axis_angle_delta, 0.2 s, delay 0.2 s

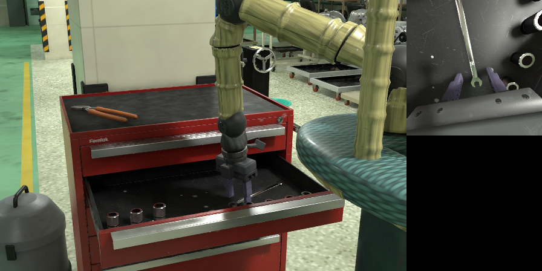R 425 179 21, 6 -13 -99, -91 -42 0, 54. Camera -692 673 605, 90 -31 -31, -33 -94 -1

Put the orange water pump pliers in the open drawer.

position: 0.0 0.0 8.4; rotation: -0.30 -0.13 0.94 3.9; gripper: 7.4
